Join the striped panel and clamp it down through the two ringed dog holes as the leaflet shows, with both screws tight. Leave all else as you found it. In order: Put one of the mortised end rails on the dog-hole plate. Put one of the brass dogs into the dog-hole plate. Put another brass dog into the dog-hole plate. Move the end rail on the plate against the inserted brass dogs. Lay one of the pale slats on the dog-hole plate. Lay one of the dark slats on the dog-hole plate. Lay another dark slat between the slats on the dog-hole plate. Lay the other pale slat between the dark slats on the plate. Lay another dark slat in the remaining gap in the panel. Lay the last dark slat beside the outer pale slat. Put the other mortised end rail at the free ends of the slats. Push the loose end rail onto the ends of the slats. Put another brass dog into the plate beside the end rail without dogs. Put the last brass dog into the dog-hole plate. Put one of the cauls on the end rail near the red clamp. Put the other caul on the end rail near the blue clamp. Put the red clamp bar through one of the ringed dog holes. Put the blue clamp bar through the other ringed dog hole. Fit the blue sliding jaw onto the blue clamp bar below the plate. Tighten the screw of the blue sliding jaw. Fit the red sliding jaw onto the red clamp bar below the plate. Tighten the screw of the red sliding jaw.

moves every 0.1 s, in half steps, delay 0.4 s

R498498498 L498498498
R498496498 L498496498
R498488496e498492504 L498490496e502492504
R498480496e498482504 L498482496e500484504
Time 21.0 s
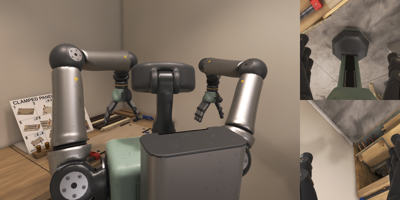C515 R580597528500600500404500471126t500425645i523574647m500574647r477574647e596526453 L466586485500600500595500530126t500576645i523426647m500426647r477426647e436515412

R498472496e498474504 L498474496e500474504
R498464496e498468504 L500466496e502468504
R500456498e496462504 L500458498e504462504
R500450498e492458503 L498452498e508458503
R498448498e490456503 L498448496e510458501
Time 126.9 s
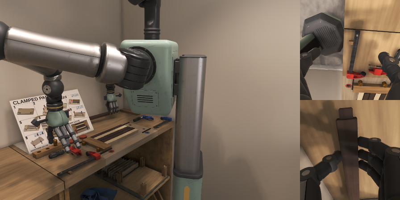C515 R426626644499600504570503429022t500480644i523519646m500519646r477519647e488527611 L406602449500600499419500558099t500559645i523398629m500442646r477398629e404501382

R570496407500494500500
R565496404498494498500
R561498402498496498500
R561500402500496498500
R561500402500496498500
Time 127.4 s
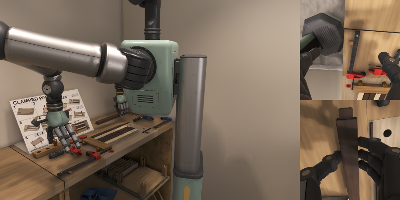C515 R449623620500600506576504435022t500480644i523519646m500519646r477519647e518524613 L405602449500600499419500558099t500559645i523398629m500442646r477398629e404501382

R559498404498496500500
R561502404498496500500
R556506408
R548510419
R536510436
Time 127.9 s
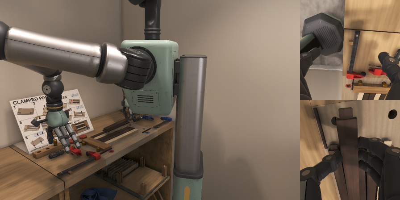C515 R465623594501600508579504438022t500480644i523519646m500519646r477519647e528522611 L405602449500600499419500558099t500559645i523398629m500442646r477398629e404501382

R523506457
R509502481
hold
hold
hold
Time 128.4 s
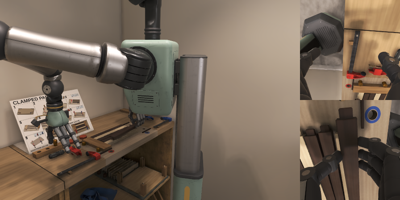C515 R478626573501600507580504440022t500480644i523519646m500519646r477519647e526523612 L405602449500600499419500558099t500559645i523398629m500442646r477398629e404501382

hold
hold
R500498498
hold
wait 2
R498504502498498496500
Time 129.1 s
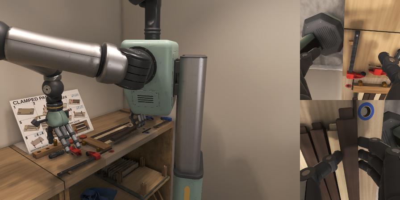C515 R478626572501600507580503440022t500480644i523519646m500519646r477519647e526523612 L405602449500600499419500558099t500559645i523398629m500442646r477398629e404501382

R496512504496498494500
R496524502
R500530498
R500524494
R499516492
R495506488t500523490i500486495m500485495r500485494
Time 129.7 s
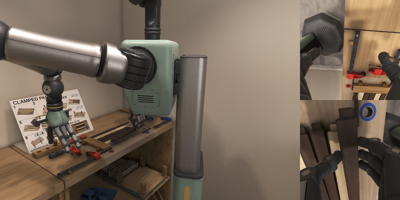C515 R477629573504600505580500440022t500480644i523519646m500519646r477519647e523524612 L405602449500600499419500558099t500559645i523398629m500442646r477398629e404501382

R491500485
R491498485
R493498485
R495498488
R497498492
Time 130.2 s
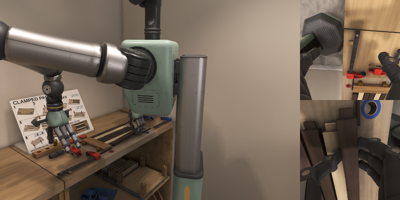C515 R476634571504600506580500440022t500480644i523519646m500519646r477519646e518527613 L405602449500600499419500558099t500559645i523398629m500442646r477398629e404501382

R500498494
hold
hold
hold
R500498498t500512496i500493498m500493498r500492498
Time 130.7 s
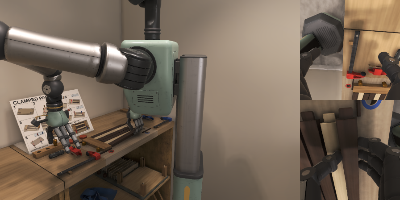C515 R474634569504600506580500440022t500479644i523519646m500519646r477519646e514528613 L405602449500600499419500558099t500559645i523398629m500442646r477398629e404501382

Rt500501500i500499500m500499500r500499500
R500496498t500499500i500501500m500501500r500501500
hold
R502498498t500500499i500501500m500501500r500501500
Rt500500499i500501500m500501500
Rt500496500i500505500m500505500r500505500
R502494498t500491500i500509500m500509500r500509500
R500476506500504500500t500488501i500511500m500511500r500511500
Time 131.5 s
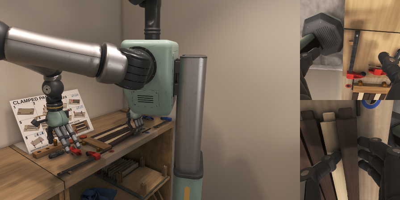C515 R474634569504600505580500440026t500477645i523521647m500521647r477521647e514528613 L405602449500600499419500558099t500559645i523398629m500442646r477398629e404501382

R497460522500510500500t500487501i500512500m500512500r500512500
R492470558502524502500t500487501i500512500m500512500r500512500
R486490591502540504500t500487500i500512500m500512500r500512500
R483498609500546504500t500487500i500512500m500512500r500512500
R480498611500548504500t500487500i500512500m500512500r500512500e541492491
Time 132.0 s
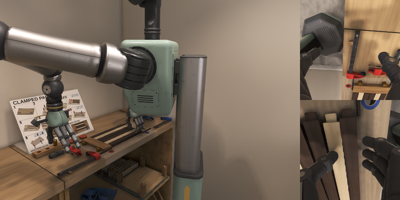C515 R474630570504600505579500439044t500469645i523530647m500530647r477530647e516527613 L405602449500600499419500558099t500559645i523398629m500442646r477398629e404501382

R480498611502548504500t500487500i500512500m500512500r500512500e525498492
R480496611504548504500t500487500i500512500m500512500r500512500e512500495
R480496611504546504500t500486499i500512499m500511499r500512499e502498498
R483498609502546506500i500511499m500511499r500511499e492502501
R482496611502548504500t500492500i500507500e482502503
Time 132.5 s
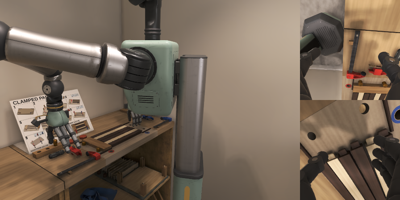C515 R469627600502600504545503411083t500449645i523550647m500550647r477550647e531522610 L406602449500600499419500558099t500559645i523398629m500442646r477398629e404502382

R483496609502546504500m500504500e472506506
R480496611504546504500t500497500i500501500
R483496609504548504500t500499500
R483496609502548504500
R482496611502546504500
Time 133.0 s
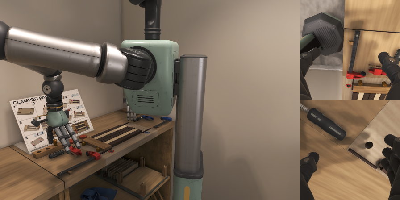C515 R464627631500600504501504400111t500435645i523564647m500564646r477564646e528522611 L405602449500600499419500558099t500559645i523398629m500442646r477398629e404501382

R483496607504546504500
R483494601504544504500
R486494583504536504500
R492494562504526502500
R498494532
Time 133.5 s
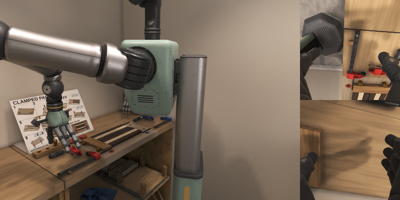C515 R459627661498600505457504410113t500434645i523564647m500564647r477564646e512525613 L405602449500600499419500558099t500559645i523398629m500442646r477398629e404501382

R501496508502504500500
hold
hold
hold
hold
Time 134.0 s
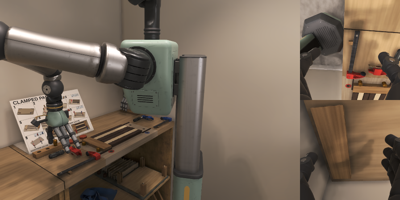C515 R457626675497600507440504420113t500434645i523564647m500564647r477564646e498529613 L405602449500600499419500558099t500559645i523398629m500442646r477398629e404501382

R508518497500498500500
R516536497500496500500
R516538499
R508532499e482512497
R500526494498500502500
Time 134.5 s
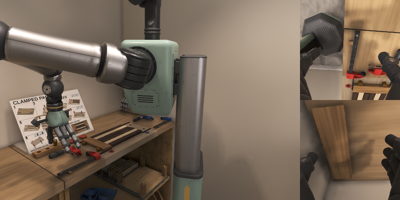C515 R458628675497600507440504420113t500434645i523564647m500564647r477564646e498530612 L405602449500600499419500558099t500559645i523398629m500442646r477398629e404501382

R498518494496500504500
R502508494496500504500
R502500496
hold
hold
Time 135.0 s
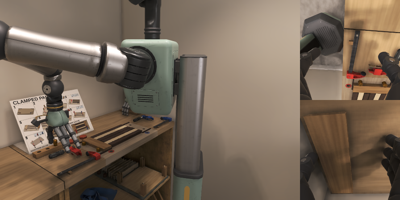C515 R459637675496600505441502419113t500434645i523564647m500564647r477564646e495533612 L405602449500600499419500558099t500559645i523398629m500442646r477398629e404501382

R502496496
hold
R502496496
hold
R502496496
hold
R502496496
hold
Rt500504500i500496500m500497500r500496500
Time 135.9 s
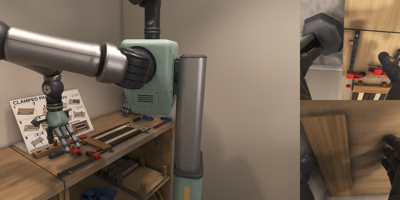C515 R459637675495600504441501419113t500434645i523564647m500564647r477564646e495533612 L405602449500600499419500558099t500559645i523398629m500442646r477398629e404501382

Rt500507500i500493500m500493500r500493500
Rt500508500i500490500m500490500r500490500
Rt500498500i500489500m500489500r500489500
Ri500489500m500489500r500488500
Ri500489500m500489500r500488500
Ri500489500m500488500r500488500
Ri500488500m500488500r500489500
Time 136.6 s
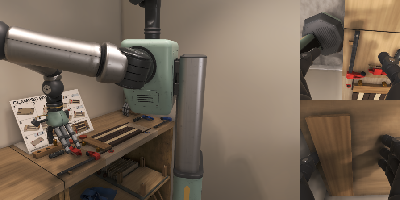C515 R459637675495600504441501419099t500440645i523556647m500556647r477556646e495533612 L405602449500600499419500558099t500559645i523398629m500442646r477398629e404501382

Ri500488500m500488500r500489500
Rt500502500i500493500m500493500r500494500
Rt500516501i500498500m500498500
Rt500510500i500499500m500499500
Rt500510499i500496500m500496500r500496500
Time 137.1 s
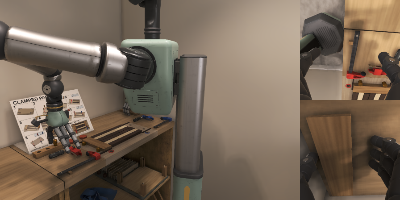C515 R459637675495600504441501419085t500434645i523537647m500538647r477537646e495533612 L405602449500600499419500558099t500559645i523398629m500442646r477398629e404501382

Rt500511500
Rt500521499i500491499m500491499r500491499
Rt500529497i500488497m500488497r500488497
Rt500526496i500489497m500489497r500489497
Rt500526494i500481495m500483496r500485497
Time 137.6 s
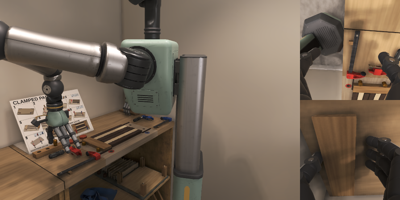C515 R459637675495600504441501419070t500446645i523533647m500533647r477533646e495533612 L405602449500600499419500558099t500559645i523398629m500442646r477398629e404501382

Ri500480495m500482496
Rt500525494
Ri500481496m500484496
Ri500483496m500486496r500488497
hold
Rt500525495i500484496m500487497r500489498
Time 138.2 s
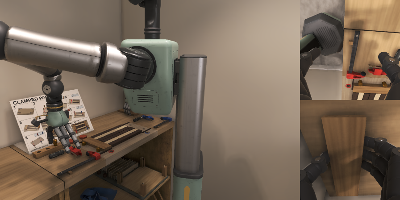C515 R459637675495600504441501419049t500458645i523527646m500525646r477524646e495533612 L405602449500600499419500558099t500559645i523398629m500442646r477398629e404501382

hold
Rt500524495r500490497
Rt500523496r500490497
Ri500485496
hold
Rt500522496m500488497
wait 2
R502482494
R503454488
R506438474500484500500
R511438455500454500500
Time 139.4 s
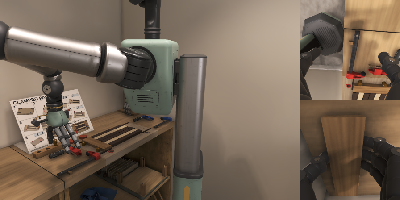C515 R459637675495600504441501419049t500458645i523527647m500525646r477524646e495533612 L405602449500600499419500558099t500559645i523398629m500442646r477398629e404501382

R514454441500430500500
R514472437500416500500
R514484437498410500500
R514488435498406500500
R514488435498406500500
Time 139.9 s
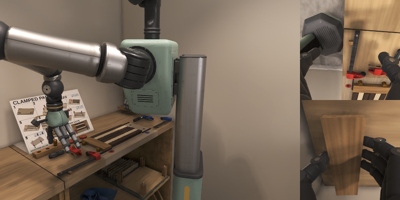C515 R461625668495600503461501408049t500458645i523527647m500525646r477524646e511525613 L405602449500600499419500558099t500559645i523398629m500442646r477398629e404501382

R514488435498408500500
R516490435498406500500
R516492439498408502500
R514496437498406502500e520500495
R514498439500406500500e514502497
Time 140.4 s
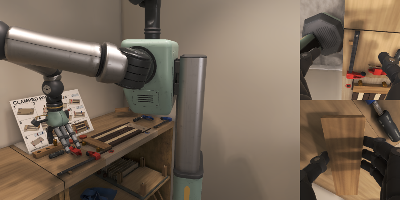C515 R464622653495600498538500407049t500458645i523527647m500525646r477524646e522523612 L405602449500600499419500558099t500559645i523398629m500442646r477398629e404501382

R514500441500408500500e512502497
R512502439498408500500e506500498
R514504439496408500500e504500498
R514504441498408500500e504500498
R514504441498408500500
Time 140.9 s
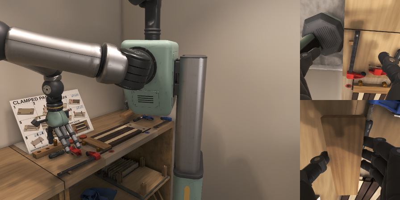C515 R467621636499600494596499472049t500458645i523527647m500525646r477524646e529522611 L405602449500600499419500558099t500559645i523398629m500442646r477398629e404502382

R512504441498410500500
R509514451498428500500
R506530470498458502500
R505532486498480500500
R504516494500494500500
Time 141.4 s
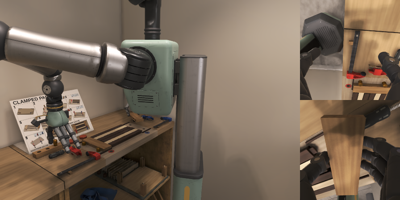C515 R471623618506600495577499564049t500458645i523527647m500525646r477524646e532521610 L405602449500600499419500558099t500559645i523398629m500442646r477398629e404501382

hold
R502496498
hold
R502506496498500498500
R502524494498498496500
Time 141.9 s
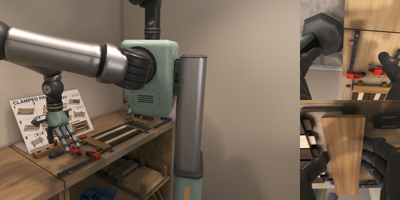C515 R472629613507600496555499584049t500458645i523527647m500525646r477524646e530522611 L405602449500600499419500558099t500559645i523398629m500442646r477398629e404501382

R500530494496496494500
R498522496496498494500
R500514498496500496500
R502508498498500498500
R500504500
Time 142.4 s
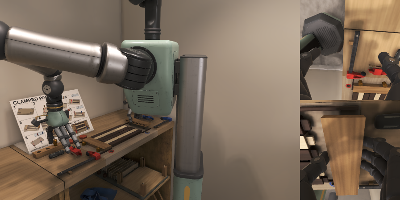C515 R472633613509599495554499584049t500458645i523527647m500525646r477524646e526523611 L405602449500600499419500558099t500559645i523398629m500442646r477398629e404501382

R494500504
R494498504502500500500
R498498500504500504500
R498500498504500506500
R500502498504500506500
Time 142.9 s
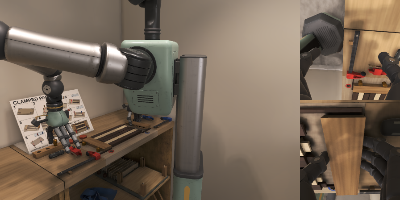C515 R471636613512599493554500584049t500458645i523527647m500525646r477524646e523524612 L406602449500600499419500558099t500559645i523398629m500442646r477398629e404501382

R500500496504500506500
R502498496
hold
hold
hold
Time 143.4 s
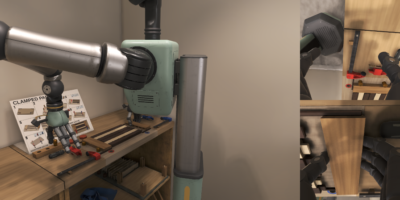C515 R471637613509600496553499585049t500458645i523527646m500525646r477524646e525523612 L406602449500600499419500558099t500559645i523398629m500442646r477398629e404501382

hold
R502498498
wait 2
R502500498t500511499i500493498m500494498r500495498
R502502498t500501500i500499500m500499500r500499500
Rt500499500i500501500m500501500r500501500
R502500498
Ri500501500m500501500r500501500
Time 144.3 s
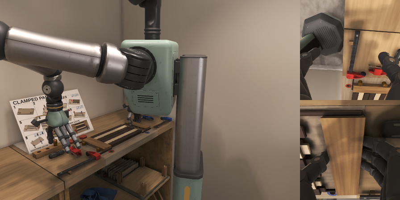C515 R471637613507600496553499585049t500458645i523527646m500525646r477524646e526523612 L405602449500600499419500558099t500559645i523398629m500442646r477398629e404501382

Rt500499500i500502500m500502500r500502500
R502498498t500496500i500507500m500505500r500505500
R502498496498502502500t500495500i500512500m500509500r500509500
R505494492489508515500i500515500m500511500r500512500
R509488487480512527500t500499500i500513500r500510500
R522488475480510527500t500502500i500509500e572488479
R530492466485508519500t500503500i500502500
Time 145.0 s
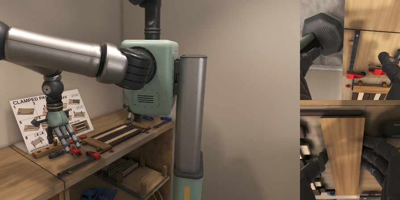C515 R471637613507600496553499584058t500454645i523531646m500529647r477528646e526523612 L405602449500600499419500558099t500559645i523398629m500442646r477398629e404501382

R519494461491504511500t500504500i500497500
R501496460
R485498461t500503500i500496500
R482498467t500503500
R489498481t500504500
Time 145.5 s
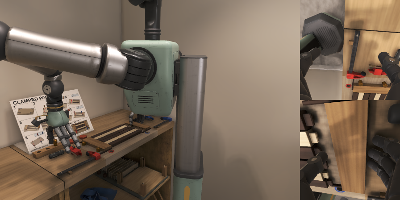C515 R475636608489598483558520579068t500452645i523544646m500539646r477539646e540520607 L406602449500600499419500558099t500559645i523398629m500442646r477398629e404502382

hold
hold
hold
R500498496
R498498494
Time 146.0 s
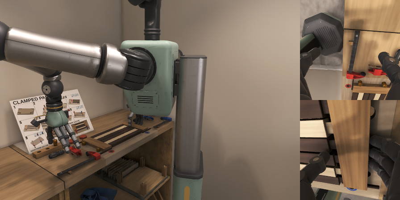C515 R472636600487598482558522578065t500457645i523540646m500540647r477540646e540520607 L405602449500600499419500558099t500559645i523398629m500442646r477398629e404502382

R497498492
R497498490
R497498490
R495498488
R495498486i500499501r500498501
